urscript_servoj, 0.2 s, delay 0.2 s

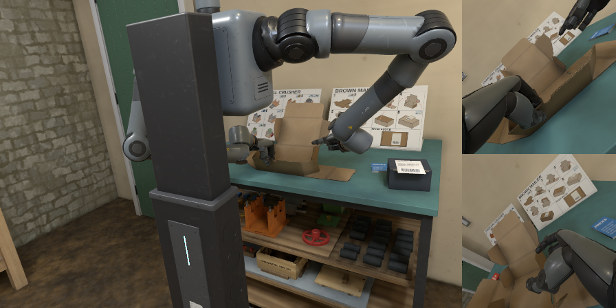R joints 48 80 -102 122 105 36 49, 464 -164 134, 21 94 -27, 95 -26 -18, 36, tips 17 10 124, 27 83 125, 6 44 75, -13 40 67. L joints -21 18 -51 109 -56 -46 63, 396 29 59, 35 0 -94, -93 15 -35, 0, tips 17 -36 123, 24 -53 125, 6 -53 123, -13 -49 121. Torso joints 760. Base. Camera -665 -506 482, 79 53 -30, 53 -84 -10
servoj([0.8323, 1.3990, -1.7735, 2.1335, 1.8401, 0.6255, 0.8637]) # right
rq_move(158) # right
set_thumb([0.017, 0.010, 0.124]) # right
set_index([0.027, 0.083, 0.125]) # right
set_middle([0.006, 0.044, 0.075]) # right
set_ring([-0.013, 0.040, 0.067]) # right
servoj([-0.3611, 0.3188, -0.8934, 1.9048, -0.9702, -0.8031, 1.1077]) # left
rq_move(255) # left
set_thumb([0.017, -0.036, 0.123]) # left
set_index([0.024, -0.053, 0.125]) # left
set_middle([0.006, -0.053, 0.123]) # left
set_ring([-0.013, -0.049, 0.121]) # left
set_torso([0.760])
set_base([0.000, 0.000, 0.0000])

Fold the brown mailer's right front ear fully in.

set_ring([-0.013, 0.040, 0.066]) # right
servoj([-0.3609, 0.3187, -0.8935, 1.9050, -0.9696, -0.8042, 1.1066]) # left
rq_move(233) # left
set_thumb([0.017, -0.031, 0.124]) # left
set_index([0.025, -0.059, 0.125]) # left
set_middle([0.006, -0.058, 0.124]) # left
set_ring([-0.013, -0.055, 0.121]) # left
set_base([0.000, 0.000, 0.0004])
